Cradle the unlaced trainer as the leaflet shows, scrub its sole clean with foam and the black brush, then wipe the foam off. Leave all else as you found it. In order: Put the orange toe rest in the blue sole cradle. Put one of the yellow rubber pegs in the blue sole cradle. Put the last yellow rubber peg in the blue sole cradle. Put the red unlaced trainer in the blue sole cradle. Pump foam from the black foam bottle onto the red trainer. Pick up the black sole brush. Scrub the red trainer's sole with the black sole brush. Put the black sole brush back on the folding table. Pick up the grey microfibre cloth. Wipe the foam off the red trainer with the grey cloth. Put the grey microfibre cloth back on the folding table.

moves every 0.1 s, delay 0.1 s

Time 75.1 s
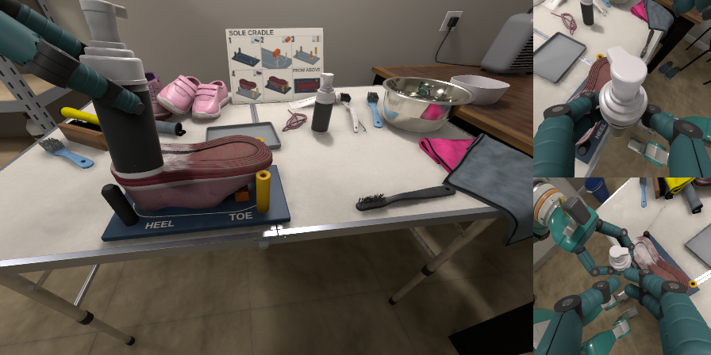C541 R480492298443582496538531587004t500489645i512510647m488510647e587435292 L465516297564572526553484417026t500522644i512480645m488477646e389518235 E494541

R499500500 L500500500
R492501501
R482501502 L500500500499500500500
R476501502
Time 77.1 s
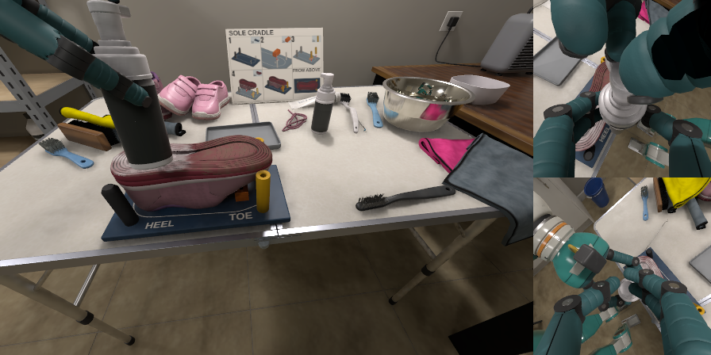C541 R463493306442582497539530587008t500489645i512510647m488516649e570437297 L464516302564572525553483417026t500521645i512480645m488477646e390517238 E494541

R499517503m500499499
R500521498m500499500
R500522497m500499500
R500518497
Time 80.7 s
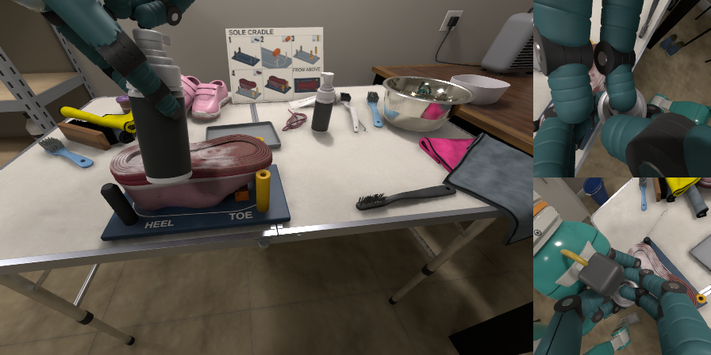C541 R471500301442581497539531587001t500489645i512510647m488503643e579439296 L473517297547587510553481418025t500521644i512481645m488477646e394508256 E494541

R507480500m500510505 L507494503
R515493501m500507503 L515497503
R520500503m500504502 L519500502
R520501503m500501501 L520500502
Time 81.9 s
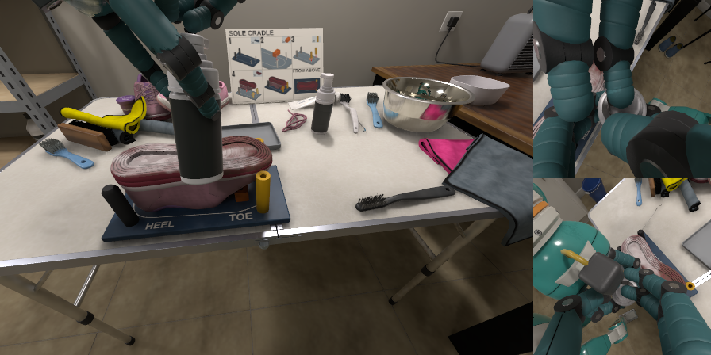C541 R481500302442581497539531587002t500489645i512510647m488505644e587440293 L482517297547588510553481418025t500521644i512481645m488477646e401508260 E494541

R499480507m500508505 L498494511
R497492518m500505503 L497497520
R496499525m500502501 L496500524
R497501525m500501500 L496500524t500482493i500512497m500517494e505497508
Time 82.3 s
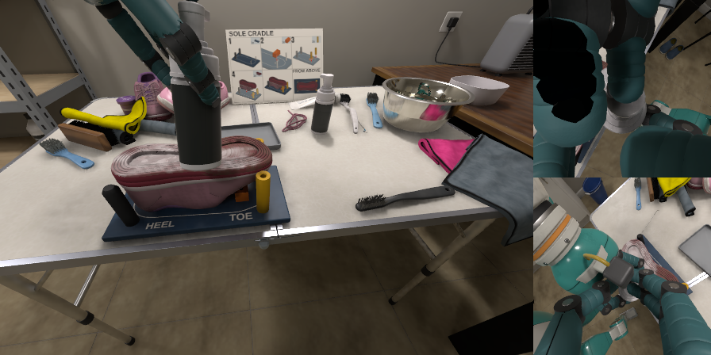C541 R480493306442582497539531587006t500489645i512510647m488514649e587438293 L482516302548587511553481418025t500521644i512481645m488477646e401506262 E494541

R498508516m500499499e493505504 L498500516
R498517505m500498499 L499499506
R499520499 L500497501
R500522497m500500501
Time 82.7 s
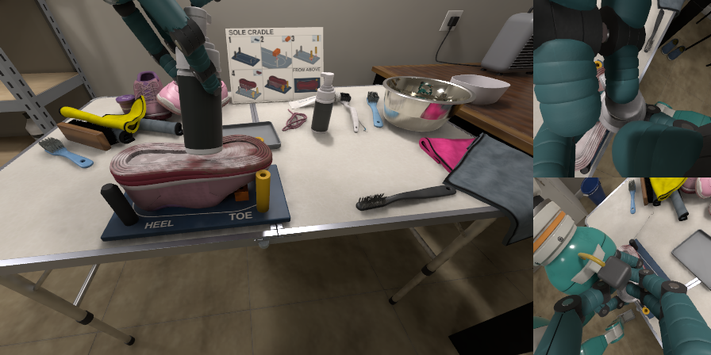C541 R479496313442581496539531587005t500489645i512510647m488511647e584441294 L481516309547587510553481418025t500521644i512481645m488477646e403505265 E494541

R500517497m500503502
R500510497
R501494497m500508504
R502478497m500509505
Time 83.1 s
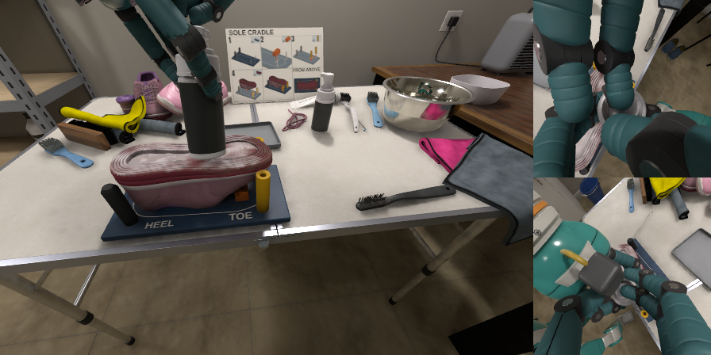C541 R479500314442581497539531587002t500489645i512510647m488504644e584443295 L481517309547588510553481418026t500521645i512481646m488477646e403505264 E494541

R507480498m500509504 L506494501
R513492498 L513497500
R517499499 L517500499
R518500499 L517500498
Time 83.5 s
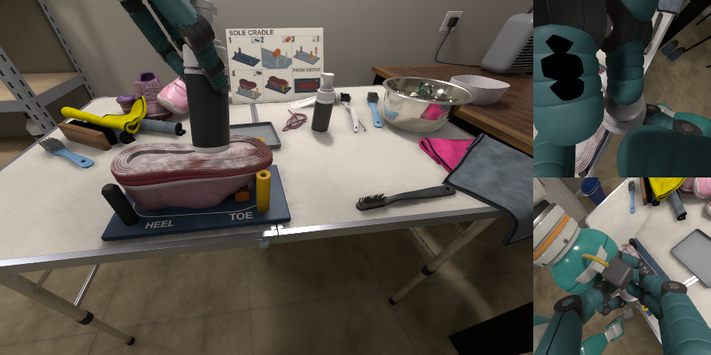C541 R482493313442582496539531587006t500489645i512510647m488513648e587440293 L484515309548587511553481418025t500521644i512481645m488477646e405504266 E494541

R511507499m500498499 L511500499
R503517498m500497498e502504500 L504500499
R500522498m500497499
R499521498m500499500
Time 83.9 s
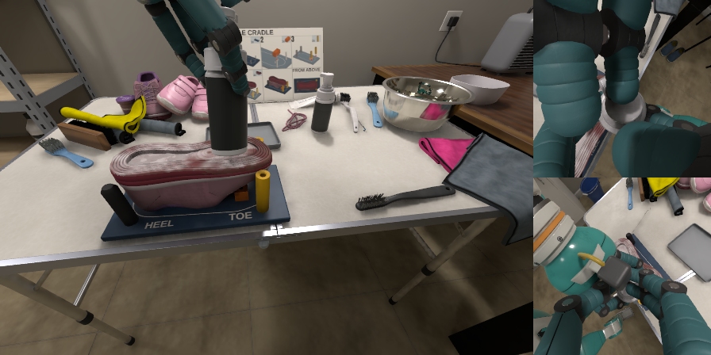C541 R487496313442581497539531587005t500489645i512510647m488511646e591441291 L488516309547587510553481418025t500521644i512481645m488477646e408505268 E494541

R500516497
Rm500504503
R501494498m500506504
R501478498m500508505
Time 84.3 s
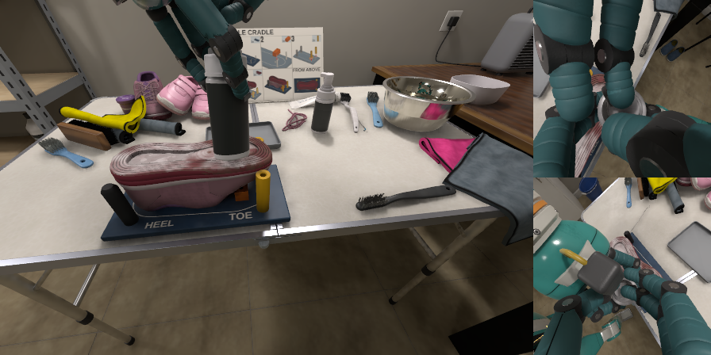C541 R487500313442581497539531587002t500489645i512510647m488505643e591443292 L489517308547588510553481418025t500521645i512481645m488477646e408505267 E494541

R500480498m500508504
R500492499
Rm500502500
R499499501m500498499
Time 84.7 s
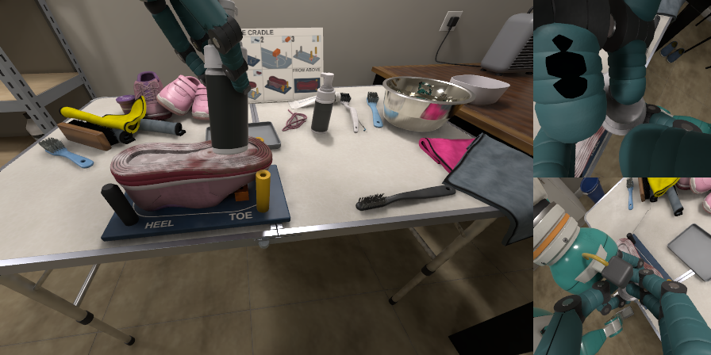C541 R487493312442582496539531587006t500489645i512510647m488513648e592440291 L489515309548587511553481418025t500521644i512481645m488477646e408504268 E494541

R499499500 L500500499
R501499488 L502499488498501505500e499490505
R504500474m500498499 L505499474495502510500e497478513
R504507477501499500500 L504498478496502508500e497480512
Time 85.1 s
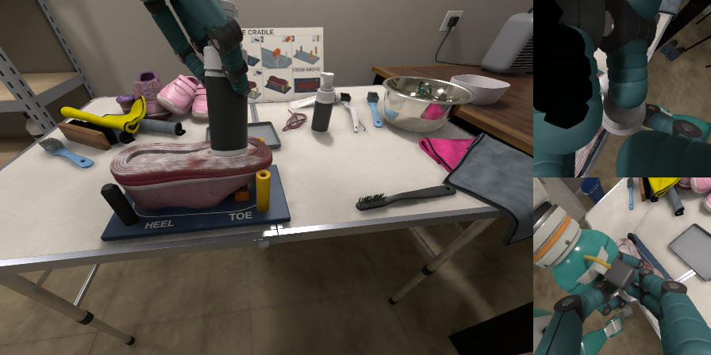C541 R487493310442582496539531587005t500489645i512510647m488511647e592439290 L489515306545589509554481418025t500521644i512481645m488477646e408503268 E494541

R501517489 Le499492505
R498521497t500499501
R498522499m500502501
R500517498m500505503 L501496501500500500500i500512495
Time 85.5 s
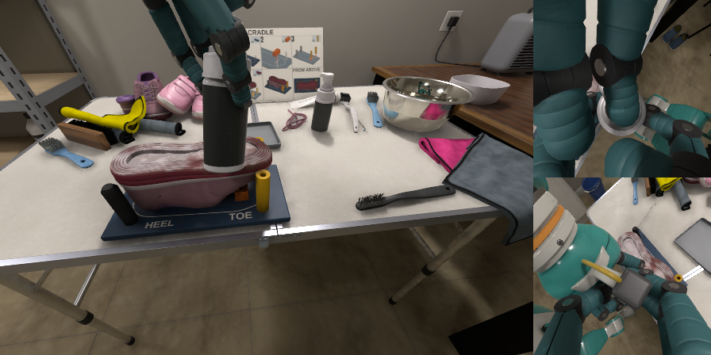C541 R488497305442581497538530588002t500489645i512510647m488506644e594440290 L489516300539592505553482417025t500521644i512481645m488477646e407498271 E494541

Rm500508504
R501494498m500510505
R501478499m500512506e501486496
R500480499m500511506
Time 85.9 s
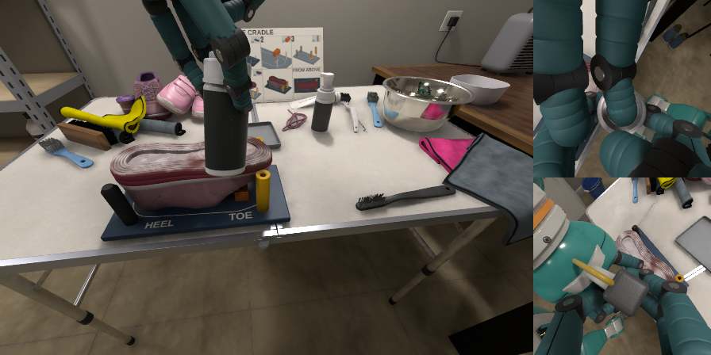C541 R488498305442581497538531587001t500489646i512510647m488505643e594441290 L490516300539592505553482417025t500521644i512481645m488477646e407499271 E494541

R499492500m500508504
Rt500498501 L500501500
Rt500497501
R499499501 L500500501
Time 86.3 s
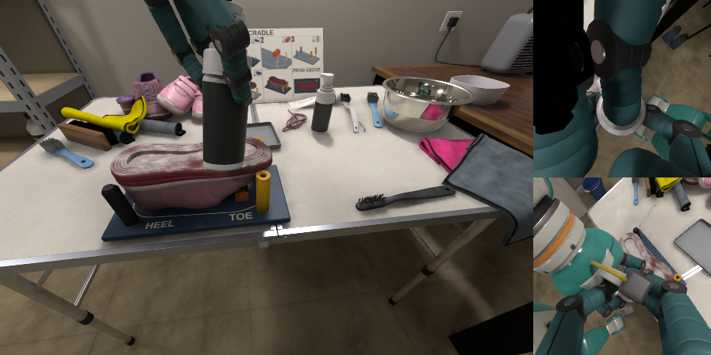C541 R488493305443582496538530587004t500491645i512510647m488512648e594438289 L490515301539592505553482417025t500521644i512481645m488477646e407498271 E494541

R499498514500501500500t500496501m500503501 L500501514
R498499529499501501500 L499501529500500501500
R497507525m500502500 L499501525
R498517509m500501500 L500501511
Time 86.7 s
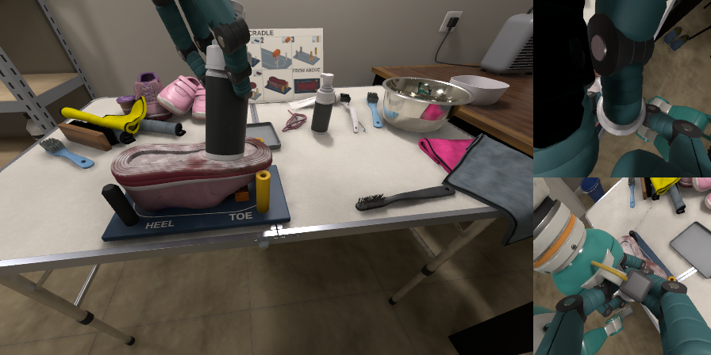C541 R488493311442582497539531587004t500490645i512510647m488513648e593439290 L489515307539592505554482417025t500521644i512481645m488477646e408496273 E494541

R499522499t500496501m500501500
R499523497t500496501
R500519497
R500513497
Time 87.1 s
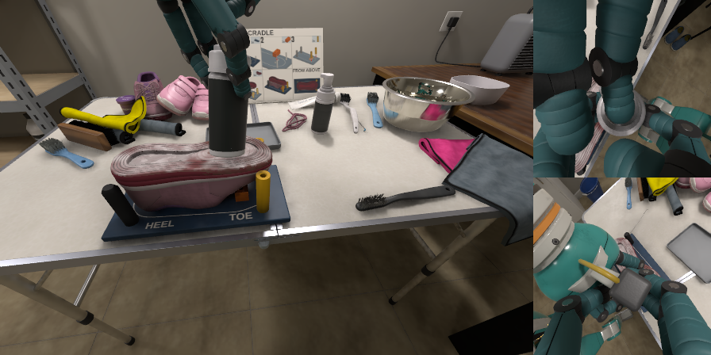C541 R487499314441581497538531587004t500487646i512510647m488507645e592444292 L489517309538592505554482417025t500521644i512481645m488477646e408496273 E494541

Rt500499501m500508504
R500508496t500500501m500509504
R501495497t500501500m500510505
R500478499m500511505e498485498 L500492502
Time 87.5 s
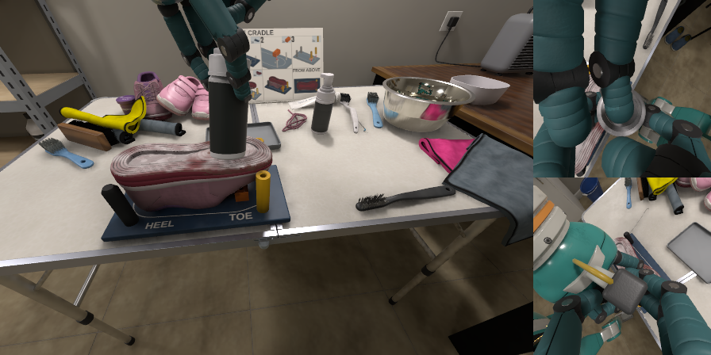C541 R487500314441581497538531587005t500487646i512510647m488506644e592444292 L489517309539592505553482417025t500521644i512481645m488477646e408496273 E494541

R487479498 L488494500
R471491496t500499500m500507503 L473497497
R462497496m500504502 L464500496
R462499496 L463501496
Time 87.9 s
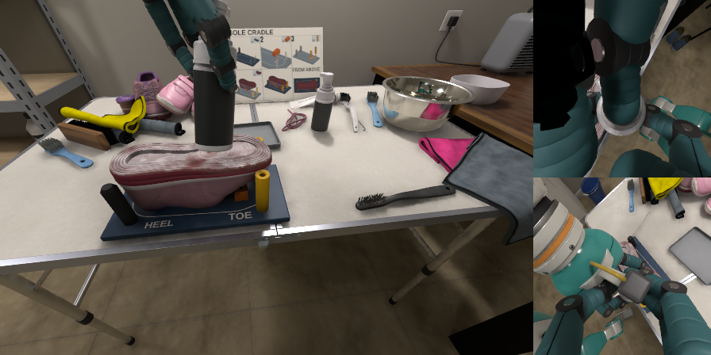C541 R482493313442582496538531587004t500491645i512510647m488513648e587439293 L483515309539592506554483417025t500521644i512481645m488477646e403495271 E494541

R474507497m500502501 L476501497
R489516498t500496501m500501500 L492501499
R499522498
R500524498m500502501 L502497500
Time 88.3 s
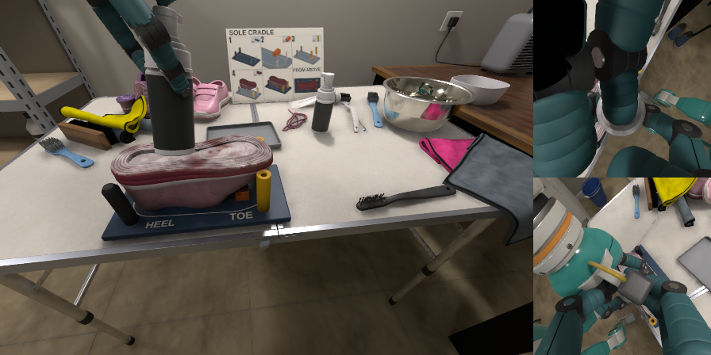C541 R471495312442581497538531587004t500490645i512510647m488511647e577440296 L473516308539592505554482418025t500521644i512481645m488477646e396495266 E494541

R500519497t500497501m500504502
R500513497
Rm500509504
R500509497t500499501 L501492502
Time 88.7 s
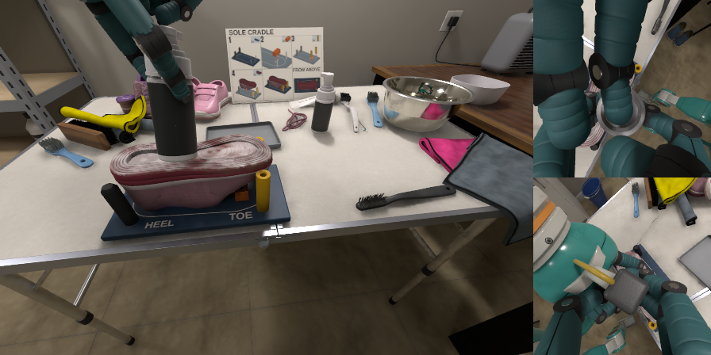C541 R471499312441581497538531587004t500487646i512510647m488506645e578443297 L473517308539592505554482417025t500521644i512481645m488477646e395496266 E494541

R501495498t500500501m500511505e498492499
R501478498 L500492501
R495479490m500511504 L495494493e498500497
R487491481t500499500 L488497482
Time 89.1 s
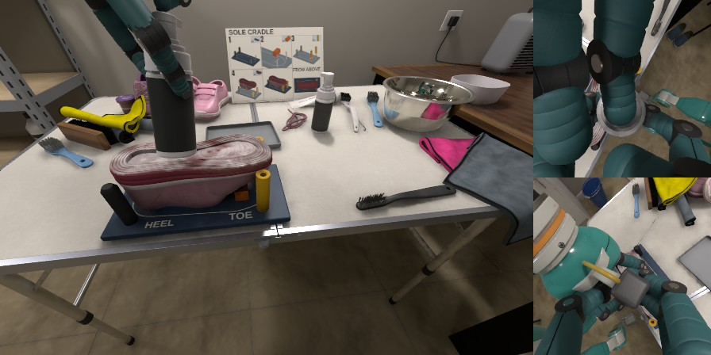C541 R471495312442581496538531587005t500489646i512510647m488511647e577439296 L473515308539592506554483417025t500521644i512481645m488477646e395495266 E494541

R482498476 L484501476
R482500476m500503501 L484502476
R488507483t500496501m500502501 L490501484
R495516492m500500501 L497500493
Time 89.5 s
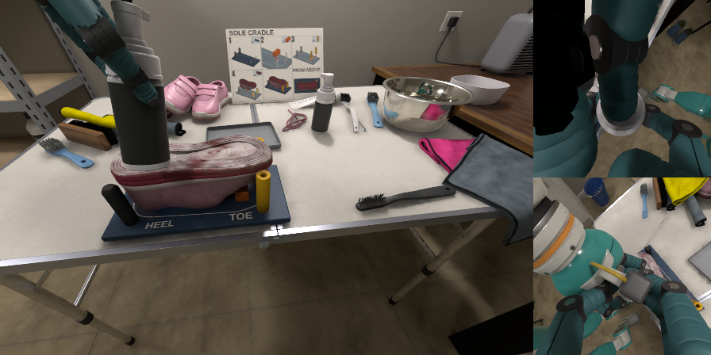C541 R465493303442582497539531587005t500491645i512510647m488515648e572436296 L466515299539592506554483417025t500521644i512481645m488477646e389497259 E494541

R499523497t500495502m500500501
R500524498m500501501
R500519497m500503501
Rm500506502
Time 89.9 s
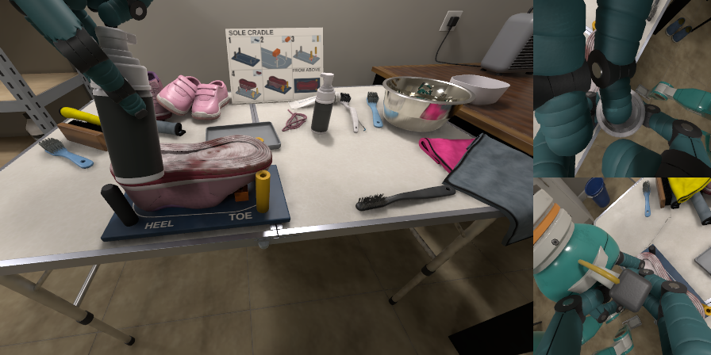C541 R463499302441581497538531587004t500488646i512510647m488508646e571439297 L465517297538592505554482418025t500521644i512481645m488477646e387497257 E494541

Rt500499500
R501509497m500509504
R501495498m500510505
R501478499
